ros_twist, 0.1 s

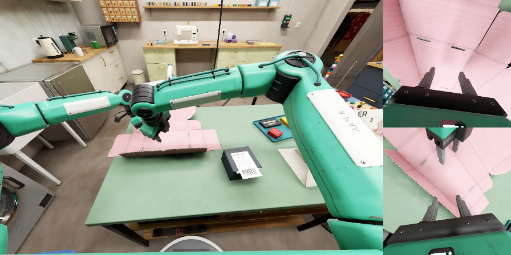R 520 119 147, 33 -3 -94, 83 -46 31, 45. L 636 207 55, -8 -43 -90, 99 8 -13, 60. Base. Head -1 41. Camera 142 2 522, 75 -1 -67, -1 -100 0

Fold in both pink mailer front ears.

right_twist: {linear: {x: 0.007, y: -0.108, z: 0.055}, angular: {x: 0.46, y: 0.22, z: -1.65}}
right_gripper: {position: 0.045}
left_twist: {linear: {x: -0.053, y: 0.046, z: 0.248}, angular: {x: 0.70, y: -0.17, z: -0.03}}
left_gripper: {position: 0.057}
cmd_vel: {linear: {x: 0.000, y: 0.000}, angular: {z: 0.00}}
head: {pan: 0.00, tilt: 0.00}
